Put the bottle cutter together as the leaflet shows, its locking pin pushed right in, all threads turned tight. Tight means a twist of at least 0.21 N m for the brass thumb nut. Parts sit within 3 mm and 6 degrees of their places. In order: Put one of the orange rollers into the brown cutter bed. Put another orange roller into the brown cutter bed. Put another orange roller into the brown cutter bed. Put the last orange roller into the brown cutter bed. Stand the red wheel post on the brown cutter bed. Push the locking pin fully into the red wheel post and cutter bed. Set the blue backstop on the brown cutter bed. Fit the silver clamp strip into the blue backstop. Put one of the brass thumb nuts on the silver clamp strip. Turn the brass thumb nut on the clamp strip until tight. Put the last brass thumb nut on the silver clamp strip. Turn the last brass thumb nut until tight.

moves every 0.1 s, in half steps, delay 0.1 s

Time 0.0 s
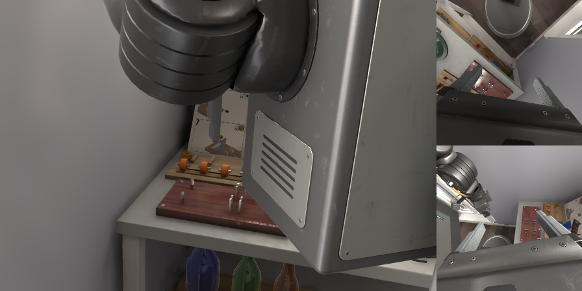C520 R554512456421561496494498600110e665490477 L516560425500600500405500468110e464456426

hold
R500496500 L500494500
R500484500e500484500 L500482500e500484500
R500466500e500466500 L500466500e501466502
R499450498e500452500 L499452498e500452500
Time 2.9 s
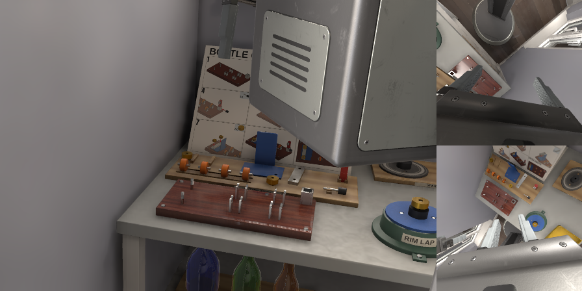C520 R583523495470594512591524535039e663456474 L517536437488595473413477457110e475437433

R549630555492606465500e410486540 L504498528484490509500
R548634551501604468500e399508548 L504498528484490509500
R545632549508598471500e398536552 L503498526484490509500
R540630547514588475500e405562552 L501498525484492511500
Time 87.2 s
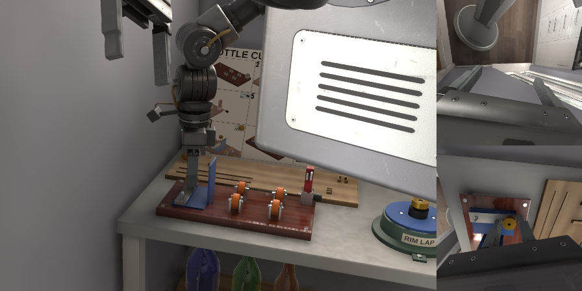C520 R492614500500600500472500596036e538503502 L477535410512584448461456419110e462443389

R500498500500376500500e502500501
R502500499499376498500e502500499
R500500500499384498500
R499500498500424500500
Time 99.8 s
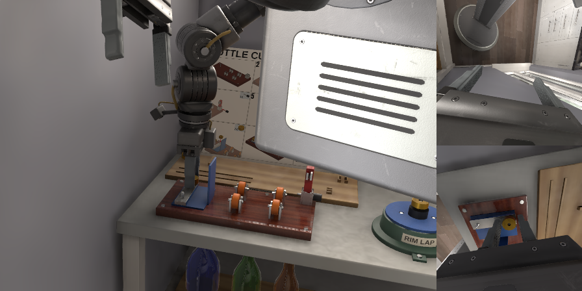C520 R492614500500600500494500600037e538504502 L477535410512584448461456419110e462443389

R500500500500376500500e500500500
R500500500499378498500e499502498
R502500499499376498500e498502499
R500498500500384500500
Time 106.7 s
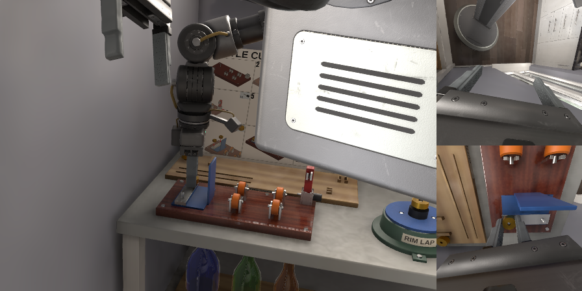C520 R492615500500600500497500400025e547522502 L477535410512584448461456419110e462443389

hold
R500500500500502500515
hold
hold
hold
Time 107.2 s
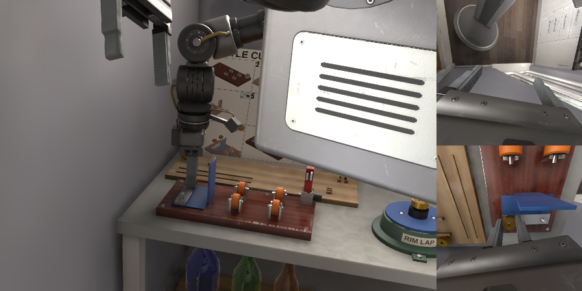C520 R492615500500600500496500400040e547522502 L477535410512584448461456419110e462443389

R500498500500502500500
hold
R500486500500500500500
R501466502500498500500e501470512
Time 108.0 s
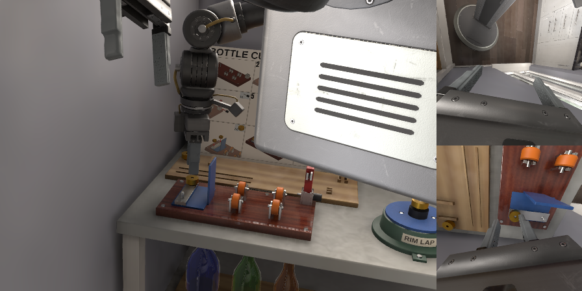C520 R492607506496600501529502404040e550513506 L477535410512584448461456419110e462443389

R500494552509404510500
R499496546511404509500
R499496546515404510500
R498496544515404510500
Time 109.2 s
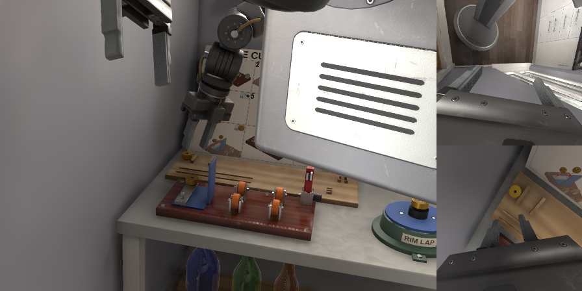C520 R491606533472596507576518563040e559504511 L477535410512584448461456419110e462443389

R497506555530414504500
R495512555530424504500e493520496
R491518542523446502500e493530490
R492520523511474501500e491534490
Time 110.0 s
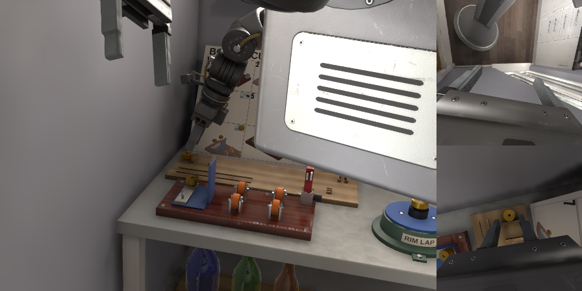C520 R489611546464593508523500597040e556509510 L477535410512584448461456419110e463443389

R500500500
hold
R498502501
R494514502
R490526503
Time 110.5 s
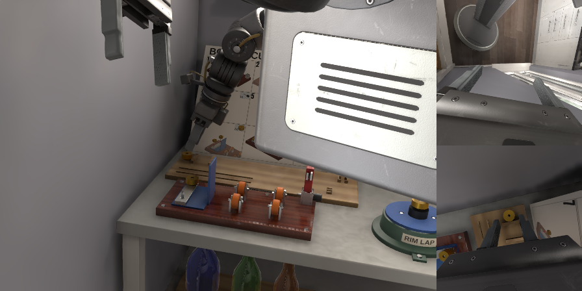C520 R489612546464593509523500597040e555510509 L477535410512584448461456419110e463443389

R488532501
R490526501501500502500
R494516502
hold
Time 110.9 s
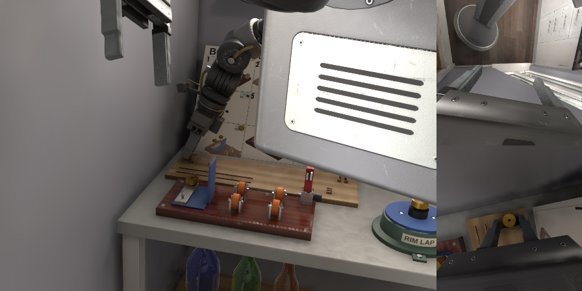C520 R487617547463593509523500597040e552516506 L477535410512584448461456419110e463443389

hold
hold
hold
R500500500502500499475
hold
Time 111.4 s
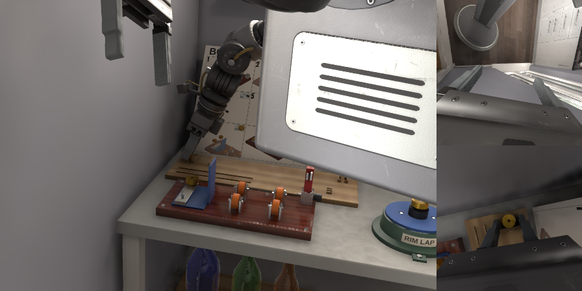C520 R487617547463593509523500597040e552516506 L477535410512584448461456419110e463443389

R499498498500500500500
hold
R500498500
R500500500
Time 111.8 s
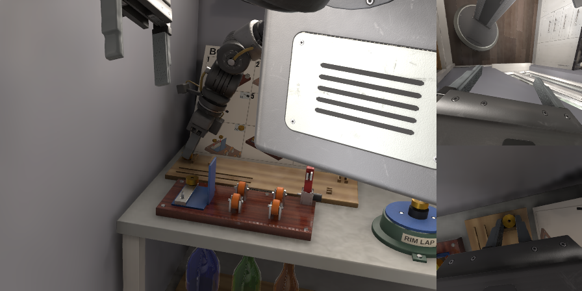C520 R487617547463593509523500597026e552516506 L477535410512584448461456419110e463443389

R501490496
R501470489500502500500
R501456466500504500500
R501454431499508498500
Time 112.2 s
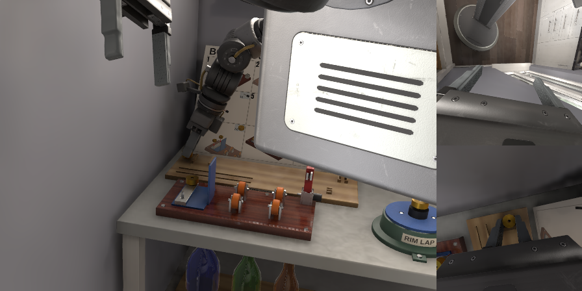C520 R487613545463593510524500597026e555511509 L477535410512584448461456419110e463443389

R501462400499512498500
R501468385500516500500
R501476381498518501500
R501480379498518501500
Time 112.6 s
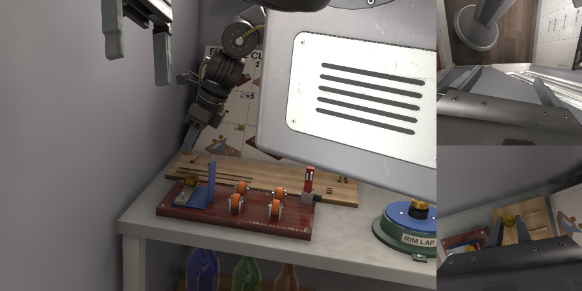C520 R487606526465593513533499594026e562504512 L477535410512584448461456419110e463443389

R501484381499518498500
R501488379500518500500e468498490
R500492384500518500500
R501496387500516500500
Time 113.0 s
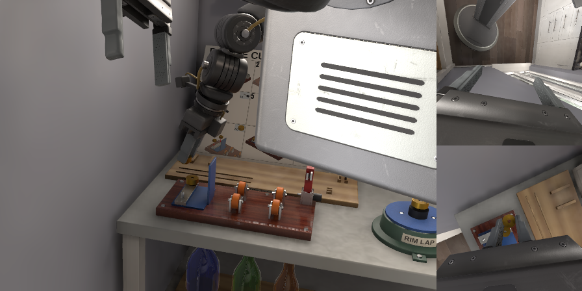C520 R487603505466593517544499590026e559504512 L477535410512584448461456419110e463443389

R500506404500512500500
R500518427500508500500
R501524458
R501522483
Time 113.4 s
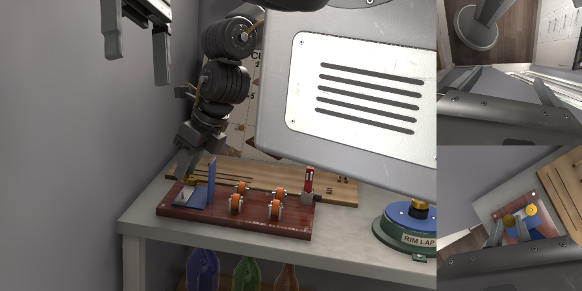C520 R487605484468592520552499586026e549509507 L477535410512584448461456419110e463443389

R501516498
R500508500
hold
hold
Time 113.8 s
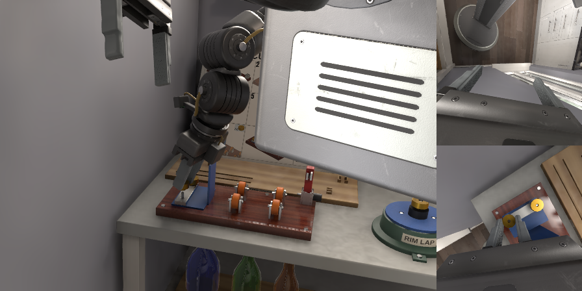C520 R487608483468593520552499585026e549510506 L477535410512584448461456419110e462443389

hold
hold
R502502499498500501500
R502506499
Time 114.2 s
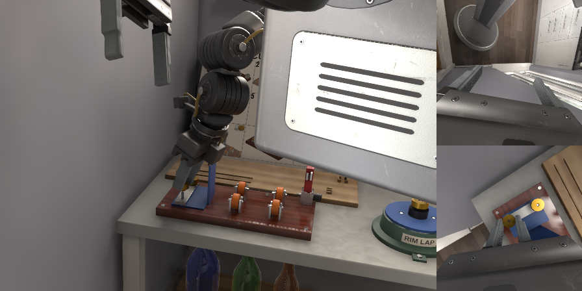C520 R487608483468593520552499585026e549510506 L477535410512584448461456419110e462443389

R502510499
R500510500
R499510498
R499512498
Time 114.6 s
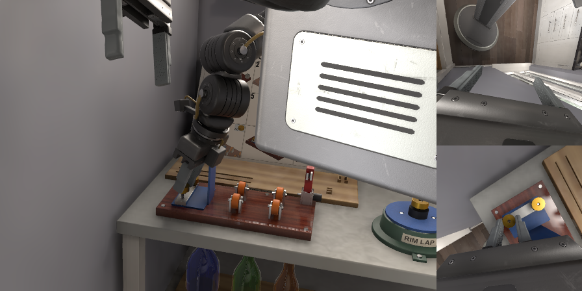C520 R488609483468593519552500585026e549511506 L477535410512584448461456419110e462443389

R500510500
hold
hold
R499500498
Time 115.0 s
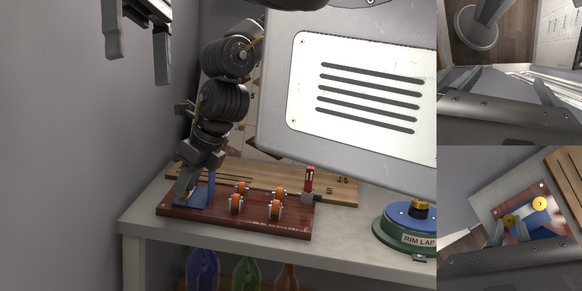C520 R488611483468593519552500585025e549513506 L477535410512584448461456419110e462443389

hold
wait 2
R498498499500500500513
hold
hold
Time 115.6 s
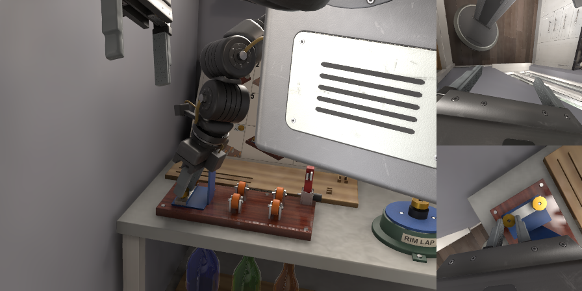C520 R488611483468593520552500585025e549513506 L477535410512584448461456419110e462443389

hold
hold
hold
hold
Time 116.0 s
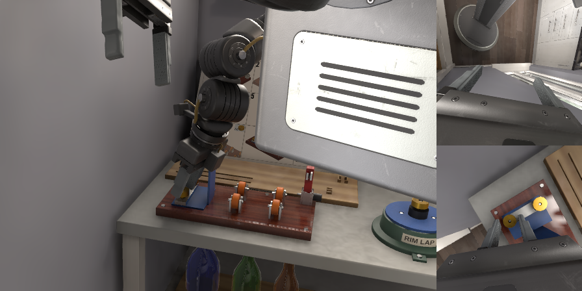C520 R487611483468593519552500585038e549513506 L477535410512584448461456419110e462443389

hold
R502502501496500495500
R501506502491500482500
R498506501484500473500
R498506499481500470500
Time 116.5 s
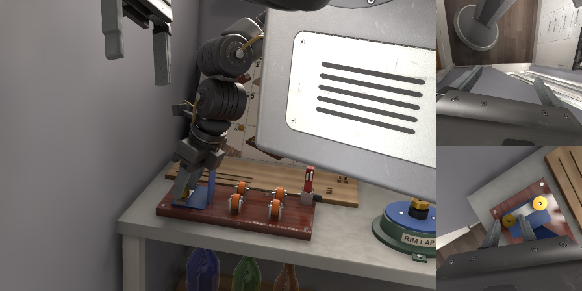C520 R488612483475596515552500586038e545512504 L477535410512584448461456419110e462443389

R500506500480500468500
R502506499480500468500
R501504498484500473500
hold
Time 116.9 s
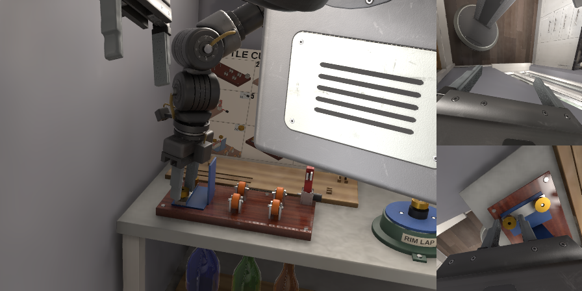C520 R488613483496600502552500586038e537511500 L477535410512584448461456419110e462443389

hold
hold
R501500502500452500497e489482497
R501500502500402500497
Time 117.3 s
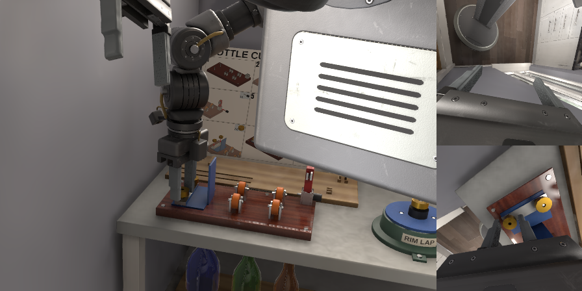C520 R488614483500600500550500587038e535510499 L477535410512584448461456419110e462443389

R500498500500376500500
R501500498500372500500
R500500500500372500500e491484496
R500500500500374500500e498494499
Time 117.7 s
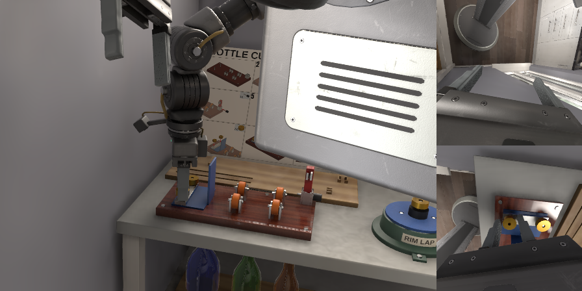C520 R488614483500600500468500595035e532504498 L477535410512584448461456419110e462443389

R502500499500374500500e500498500
R502500499500374500500e502498501
R500500500500372500500
R500500500500380500500
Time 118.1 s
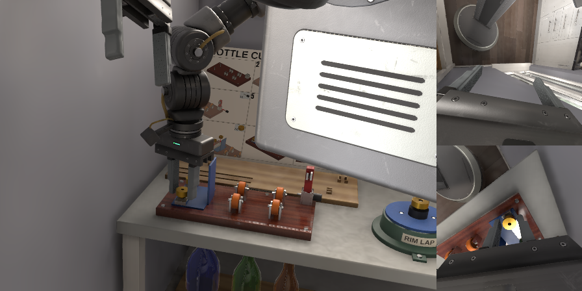C520 R488614483500600500406500535035e532504498 L477535410512584448461456419110e462443389

R498498499500422500500
R500498500500468500500
hold
hold
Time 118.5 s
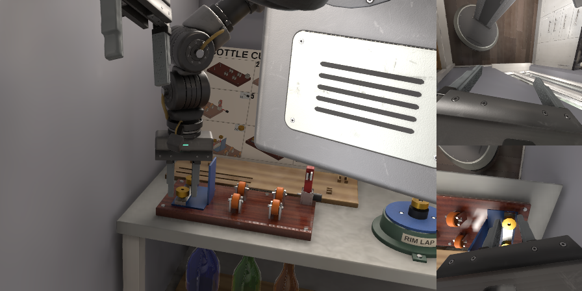C520 R488614483500600500401500490035e530501497 L477535410512584448461456419110e462443389

R500500500
R499500498500526500488
R499500498500574500500
R500500500500612500500
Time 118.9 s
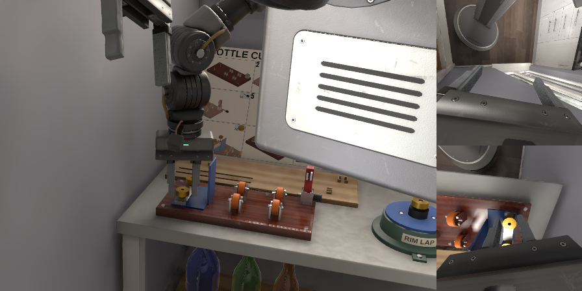C520 R488614483500600500400500502028e531503497 L477535410512584448461456419110e462443389

R500500500500624500500
R500500500500626500500
R502500499500626500495
R502500499500628500500
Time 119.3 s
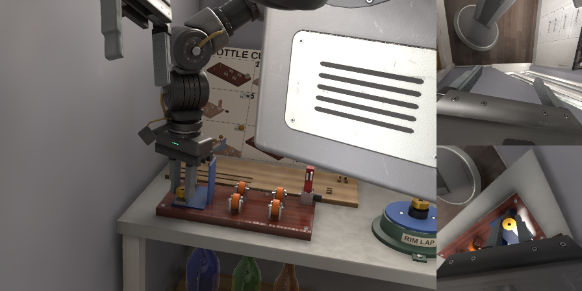C520 R488614483500600500436500577027e535509499 L477535410512584448461456419110e462443389

R502500499500628500500
R502500499500626500500
R502500499500626500500
R501500498500626500500
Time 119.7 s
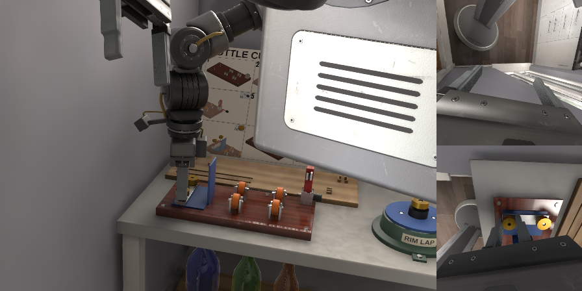C520 R488614483500600500519500598027e538515499 L477535410512584448461456419110e462443389

R501500498500626500500
R501500498500628500500e508522498
R501500498500626500500
R501500498500628500500e501508498
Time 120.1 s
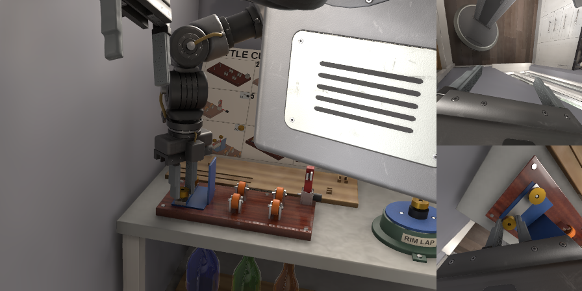C520 R488614483500600500588500547027e541520499 L477535410512584448461456419110e462443389

R501500498500626500500
R501500498500626500500e498500499
R501500498500626500500e498498501
R499500498500626500500e496498499
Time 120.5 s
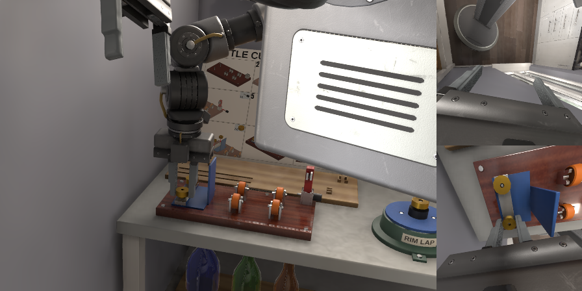C520 R488614483500600500593500462027e541521499 L477535410512584448461456419110e462443389

R499500498500628500500e496498499
R499500498500626500500e498502499
R499500498500626500500e498498501
R499500498500628500500
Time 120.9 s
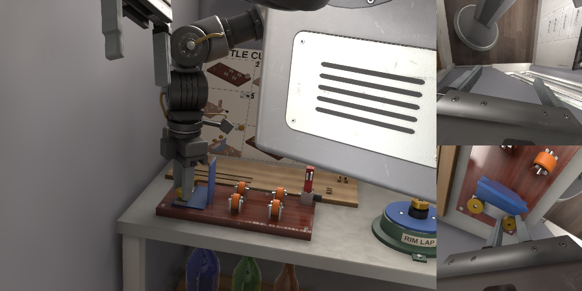C520 R488614483500600500529500404027e541521499 L477535410512584448461456419110e463443389

R499500498500626500500e500500500
R499500498500628500500
R499500498500626500500e505514496
R500500500500600500500
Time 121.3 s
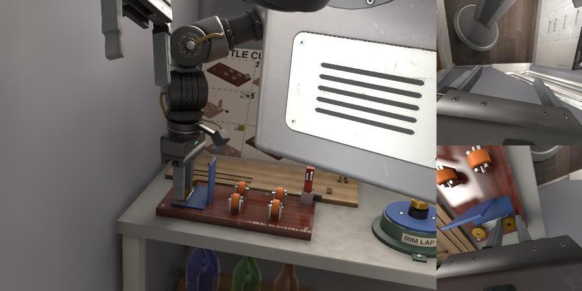C520 R488614483500600500454500411027e541521498 L477535410512584448461456419110e463443389

R500500500500552500500
R500500500500516500500
hold
hold
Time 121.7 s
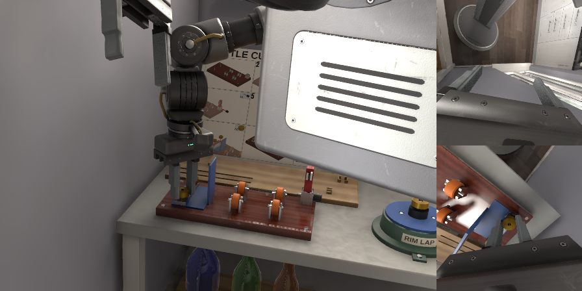C520 R488614483500600500420500440027e542524498 L477535410512584448461456419110e462443389

R500500500500452500510
R500500500500402500509e491478505
R500500500500376500500
R499500498500376500500
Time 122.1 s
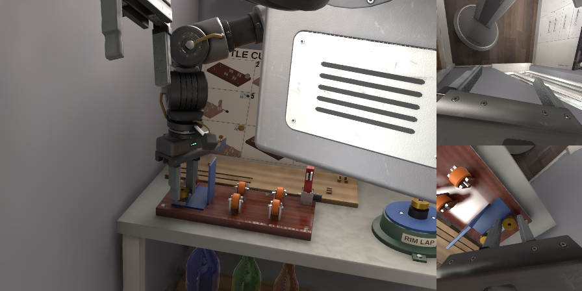C520 R488614483500600500452500412036e541521499 L477535410512584448461456419110e462443389

R499500498500376500500
R500500500500374500500e486468502
R500498500500374500500
R500498500500374500500
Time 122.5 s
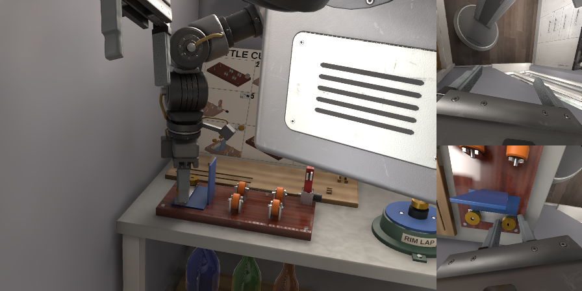C520 R488614483500600500536500407036e538515499 L477535410512584448461456419110e462443389

R499500498500374500500
R500498500500374500500e483468499
R500500500500374500500
R500498500500374500500
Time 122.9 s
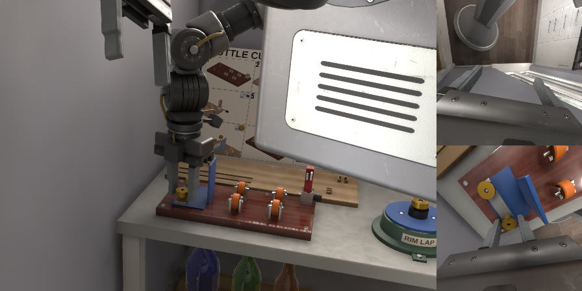C520 R488614483500600500595500468036e535509499 L477535410512584448461456419110e462443389

R499500498500376500500
R500498500500376500500
R500498500500376500500e489482497
R500498500500374500500e496494499
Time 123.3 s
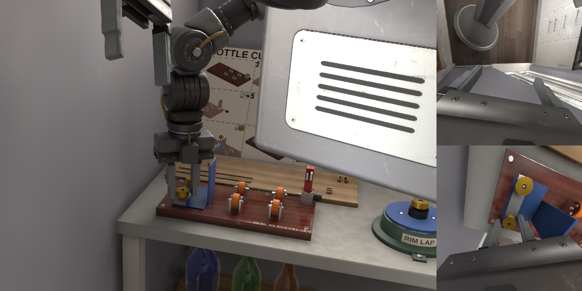C520 R488614483500600500585500552036e532505498 L477535410512584448461456419110e462443389

R500500500500374500500e502502501
R502500499500376500500e500500500
R502500499500374500500e502502501
R500500500500374500500e502504501
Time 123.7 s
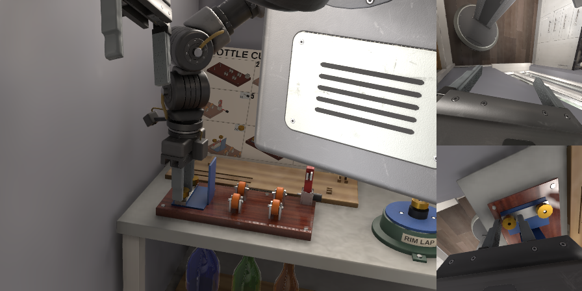C520 R488614483500600500514500599036e532504498 L477535410512584448461456419110e462443389

R500500500500374500500
R500500500500376500500e500498500
R500500500499376498500e502502499
R500500500499374498500e502502499
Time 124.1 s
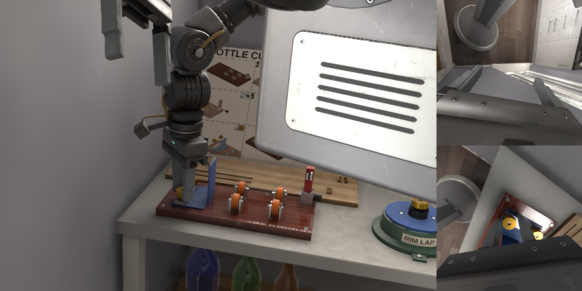C520 R488614483500600500433500574036e532505498 L477535410512584448461456419110e462443389

R500500500500374500500
R499500498500384500500
R499500498500424500500
R500498500500468500500
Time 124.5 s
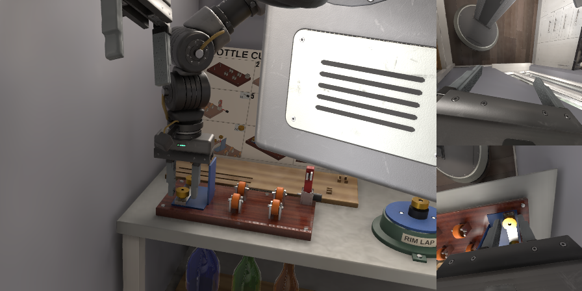C520 R488614483500600500400500501036e530502497 L477535410512584448461456419110e462443389

hold
hold
R500500500
hold
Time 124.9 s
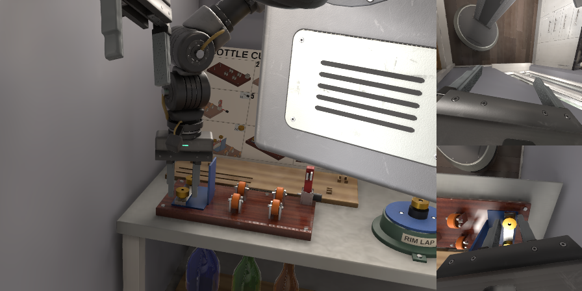C520 R488614483500600500400500494036e530501497 L477535410512584448461456419110e462443389

R499500498500526500487
R499500498500574500500
R500500500500610500500
R501500502500624500500
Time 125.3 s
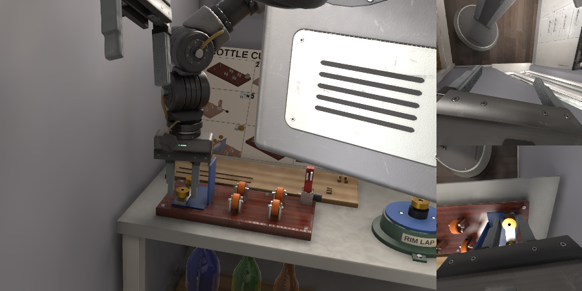C520 R488614483500600500401500516029e531503497 L477535410512584448461456419110e462443389

R502500501500624500500
R502500501500626500500
R502500501500626500495
R502500499500626500500e513524502
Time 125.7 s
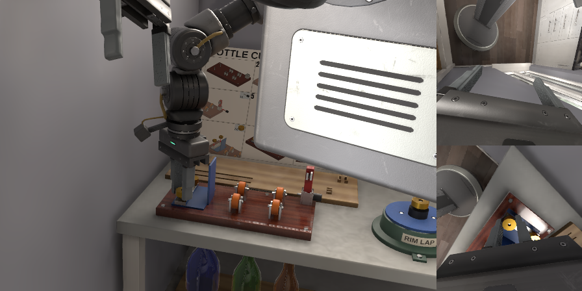C520 R487614483500600500449500586027e535509499 L477535410512584448461456419110e462443389

R504500499500626500500
R504500499500626500500
R503500497500626500500
R503500497499626498500
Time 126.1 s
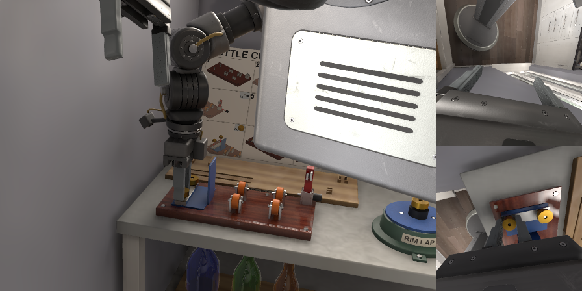C520 R487614483499600500543500590027e539516499 L477535410512584448461456419110e462443389

R503500497499626498500
R503500495500626500500
R503500495500626500500e506514498
R501500496500626500500e499506498
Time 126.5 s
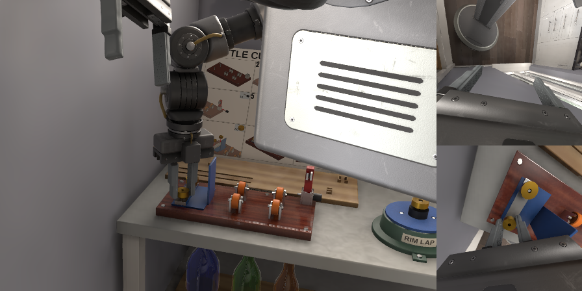C520 R488614484500600501597500524027e541521499 L477535410512584448461456419110e462443389

R501500496500624500500e496498499
R501500496500626500500e499502498
R499500496498626501500e496498499
R499500496498624501500
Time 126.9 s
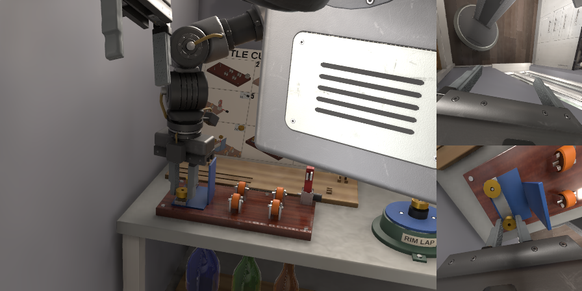C520 R488614483500600501581500441027e541521498 L477535410512584448461456419110e462443389

R499500496500626500500e500500500
R497500497500626500500e498498499
R497500497500626500500e500496500
R498500499500626500500e500498500
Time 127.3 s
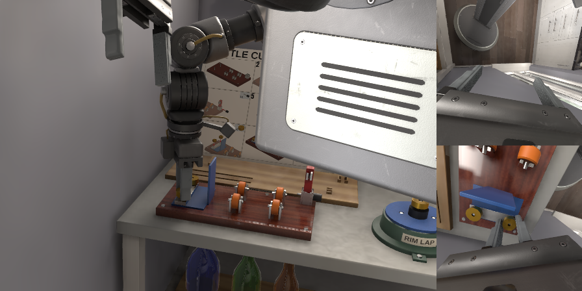C520 R488614483500600500517500402027e541521498 L477535410512584448461456419110e463443389

R498500499500624500500e502502499
R498500499501626502500
R498500501501600502500
R498500501500552500500
